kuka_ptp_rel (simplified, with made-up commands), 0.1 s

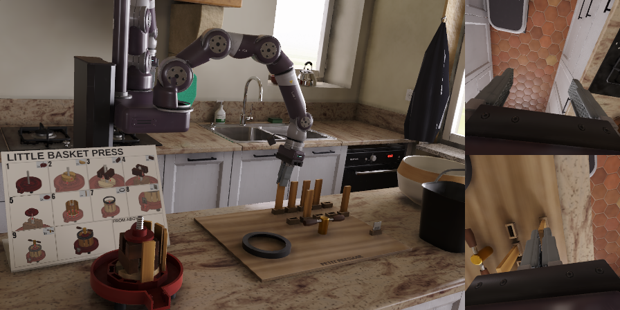R joints 19 48 31 73 -6 39 -13, 429 -327 127, -21 0 -98, 2 100 0, 8. L joints 60 -9 29 120 0 40 -60, 192 416 353, 0 0 -100, 0 100 0, 94. Torso joints 996. Base. Camera -546 -1574 623, 50 82 -26, 86 -50 10

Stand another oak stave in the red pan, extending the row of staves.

R: PTP_REL {A1 0.01, A2 -1.45, A3 -0.12, A4 0.92, A5 0.08, A6 0.63, A7 -0.11}
R: GRIP(0.0)
L: PTP_REL {A1 0.07, A2 -0.03, A3 0.00, A4 0.03, A5 0.02, A6 0.00, A7 -0.08}
